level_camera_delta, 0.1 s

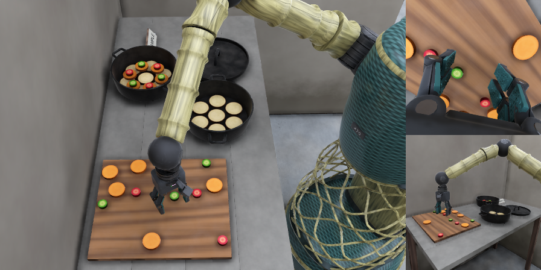R -92 1097 651, 1 100 1, -87 1 -49, 68. Base. Camera 1993, 0 78 63, 100 0 0

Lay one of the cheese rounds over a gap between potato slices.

R476511462499506501500 B500500500
